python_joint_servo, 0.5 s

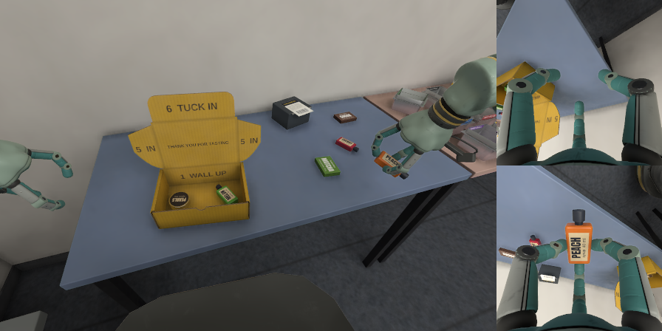R joints 93 81 -80 109 -117 99 82, 452 -437 152, 30 13 -95, -12 99 10, 38, tips 0 -28 146, 24 13 146, -22 13 147. L joints 95 66 -83 107 -117 98 99, 503 342 150, 25 -19 -95, 5 98 -18, 67, tips 0 41 147, 36 -20 147, -36 -21 147. Torso joints 263. Base. Camera 107 -13 523, 71 -14 -68, -19 -98 0
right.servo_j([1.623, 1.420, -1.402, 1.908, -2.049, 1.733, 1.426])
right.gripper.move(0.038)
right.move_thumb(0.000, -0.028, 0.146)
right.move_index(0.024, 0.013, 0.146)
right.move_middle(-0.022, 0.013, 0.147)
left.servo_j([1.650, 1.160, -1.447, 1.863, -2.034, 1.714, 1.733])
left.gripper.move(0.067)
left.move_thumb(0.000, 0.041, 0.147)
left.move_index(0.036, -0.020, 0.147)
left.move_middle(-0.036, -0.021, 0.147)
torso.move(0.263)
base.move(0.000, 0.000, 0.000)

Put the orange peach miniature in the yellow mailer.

right.servo_j([1.623, 1.423, -1.402, 1.907, -2.047, 1.733, 1.423])
right.gripper.move(0.023)
right.move_thumb(0.000, -0.019, 0.143)
right.move_index(0.015, 0.009, 0.143)
right.move_middle(-0.013, 0.007, 0.143)
left.servo_j([1.651, 1.160, -1.447, 1.867, -2.035, 1.715, 1.737])
left.gripper.move(0.066)
left.move_thumb(0.000, 0.042, 0.147)
left.move_middle(-0.036, -0.020, 0.146)
base.move(0.007, 0.027, -0.051)
